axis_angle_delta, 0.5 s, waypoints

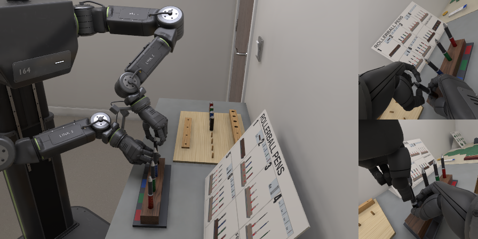R 468 122 72, 49 69 -53, 81 -58 0, 7, tips 13 29 104, 19 48 106, 5 50 106, -9 36 47, -18 35 43. L 471 124 118, 7 5 -100, -99 -7 -8, 6, tips 11 -26 90, 20 -51 92, 6 -38 58, -8 -35 52, -18 -34 47. Base. Camera 977 -480 616, -51 73 -46, 81 58 2

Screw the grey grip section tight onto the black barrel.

right position: -0.1 -0.1 0.0; rotation: 0.26 -0.11 -0.96 0.9; gripper: 0.0; thumb: 0.2 1.8 -0.7; index: -0.1 -1.0 -0.4; middle: -0.1 -0.9 -0.4; ring: 0.1 -0.1 0.0; little: 0.1 -0.1 0.0
left position: 0.0 0.0 0.0; rotation: -0.48 0.87 0.05 0.7; gripper: 0.0; thumb: 0.3 -1.4 -0.5; index: -0.3 1.5 -0.6; middle: 0.0 0.0 -0.1; little: 0.0 0.0 0.0
base: 0.0 0.0 0.0
